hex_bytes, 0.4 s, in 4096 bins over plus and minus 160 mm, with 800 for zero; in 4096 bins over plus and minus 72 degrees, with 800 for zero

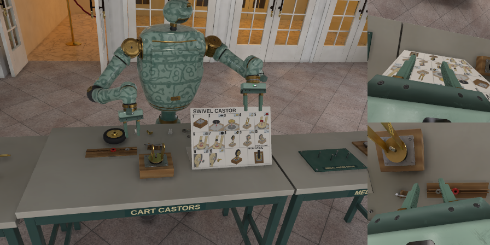R -206 753 1152, 10 96 -24, -94 0 -35, 46. L 365 601 1190, 5 87 -50, -99 0 -11, 60. Base. Camera 902, 3 50 86, 100 -6 0

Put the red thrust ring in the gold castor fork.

461B519317F46A27F695780080080080080080073D800800800
